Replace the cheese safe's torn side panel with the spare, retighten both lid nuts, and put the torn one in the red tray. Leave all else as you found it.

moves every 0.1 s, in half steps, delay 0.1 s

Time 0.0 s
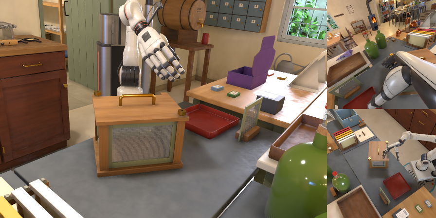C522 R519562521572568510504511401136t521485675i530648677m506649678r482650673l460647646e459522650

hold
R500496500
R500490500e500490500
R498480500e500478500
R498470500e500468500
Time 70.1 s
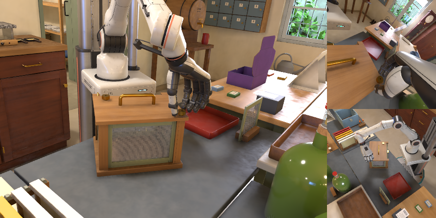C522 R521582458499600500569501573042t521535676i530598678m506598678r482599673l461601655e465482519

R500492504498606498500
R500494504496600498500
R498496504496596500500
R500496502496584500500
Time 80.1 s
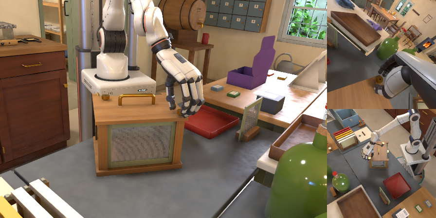C522 R522582459500600501584501445042t521535677i530598678m505598678r482599673l461601655e454464551

R500496502498536502500
R500498502498532502500
R500496500498528502500
R500498500498526502500
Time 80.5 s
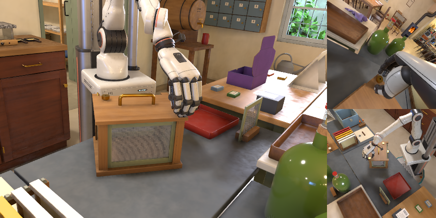C522 R522582459500600501565501424042t521535677i530598678m505598678r482599673l461601655e453463555

R500498500498524500500
R498498502498524500500
R498498502498526502500
R500498500500528502500
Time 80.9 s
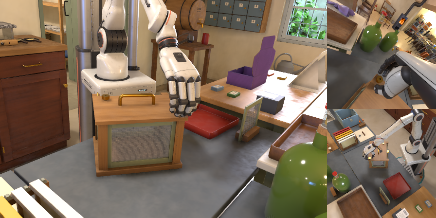C522 R522582459501600500549500413042t521535677i530598678m505598678r482599673l461601655e453463557

R500498500500530502500
R498498500500534502500
R500498500500544502500
R500498498498552502500
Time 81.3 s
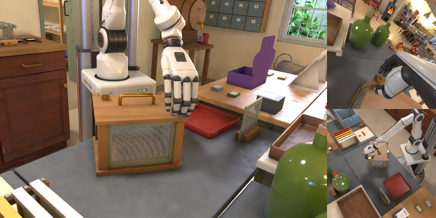C522 R522582459500600501527501404042t521535677i530598678m505598678r482599673l461601655e455463558

R500500498498558502500
R500500500500572504500
R500500500502586504500
R500500500500594504500
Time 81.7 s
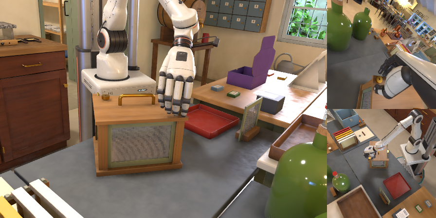C522 R522581458501600500481500402042t521535677i530598678m505598678r482599673l461601655e461465554

R498502500502598504500
R500502500502598502500
R500504502504602502500
R498502502504604502500
